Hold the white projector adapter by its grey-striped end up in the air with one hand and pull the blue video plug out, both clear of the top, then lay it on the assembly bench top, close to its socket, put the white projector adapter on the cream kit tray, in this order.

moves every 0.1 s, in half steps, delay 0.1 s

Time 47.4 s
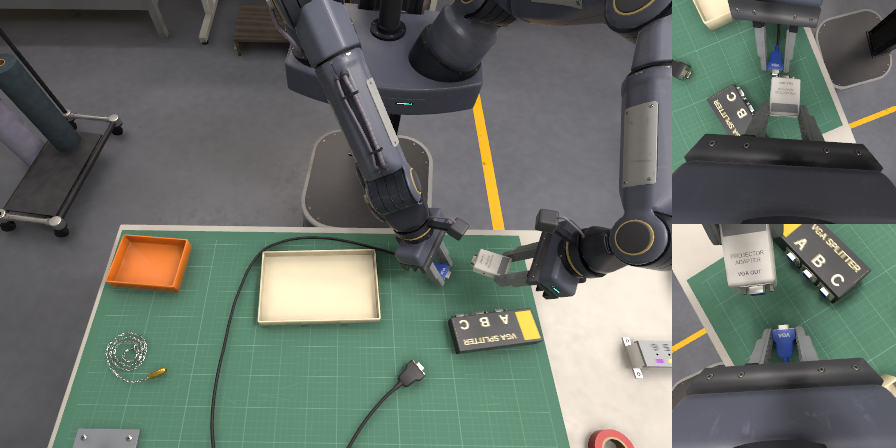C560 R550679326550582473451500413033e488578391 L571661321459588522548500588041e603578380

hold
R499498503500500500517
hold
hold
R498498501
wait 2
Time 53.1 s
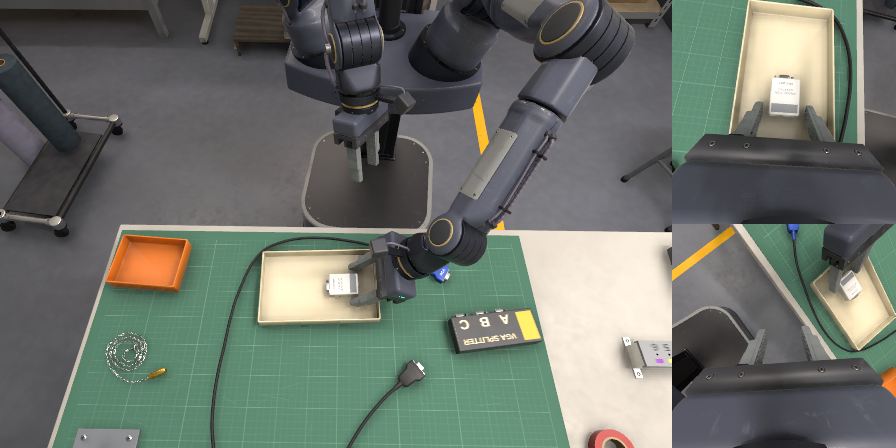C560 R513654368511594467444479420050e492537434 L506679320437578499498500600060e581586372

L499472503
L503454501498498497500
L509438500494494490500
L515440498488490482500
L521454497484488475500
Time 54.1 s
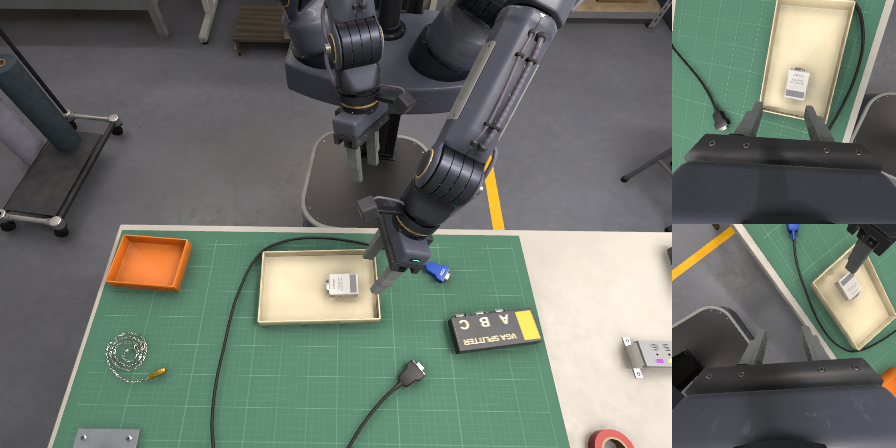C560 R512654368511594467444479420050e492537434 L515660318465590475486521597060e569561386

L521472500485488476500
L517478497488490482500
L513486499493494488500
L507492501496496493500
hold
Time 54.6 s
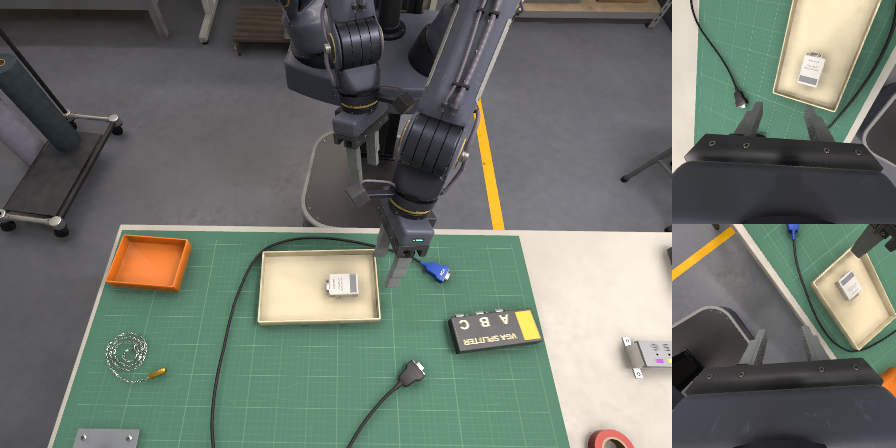C560 R512654368511594467444479420050e492538434 L519655318482591463482534592060e556554396

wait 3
L501498502
hold
L503498501
hold
hold
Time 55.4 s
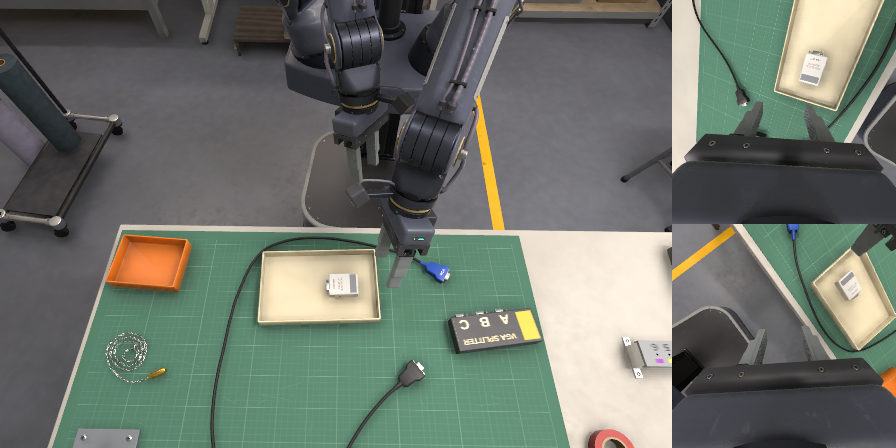C560 R512654368511594467444479420050e492537434 L519654317483591462482535592060e555554397

hold
hold
hold
hold
hold
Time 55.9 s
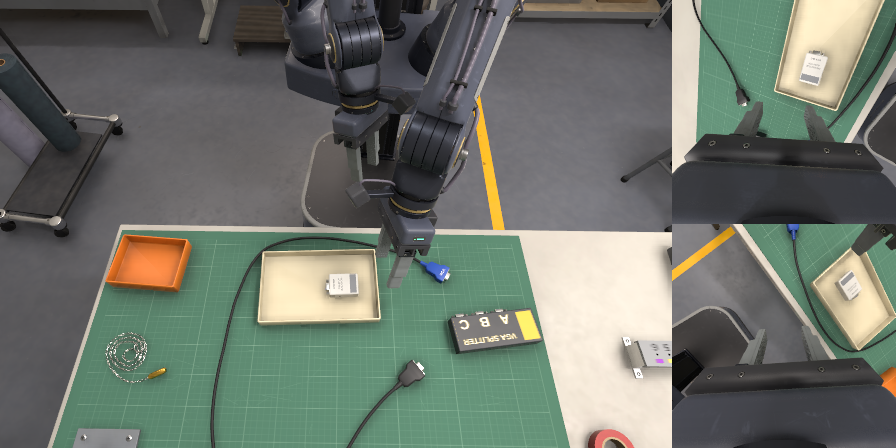C560 R512654368511594467444479420050e492537434 L519654317483591462482535592060e555554397

hold
hold
hold
hold
hold
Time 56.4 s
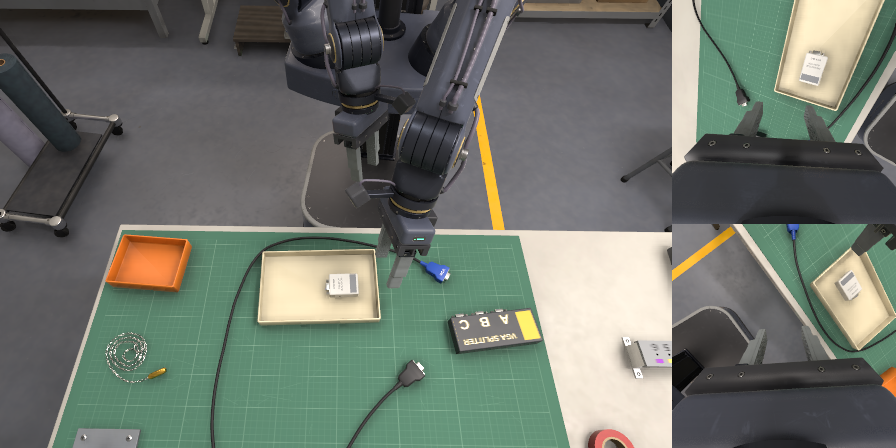C560 R512654368511594467444479420050e492537434 L519654317483591462482535592060e555554397

done
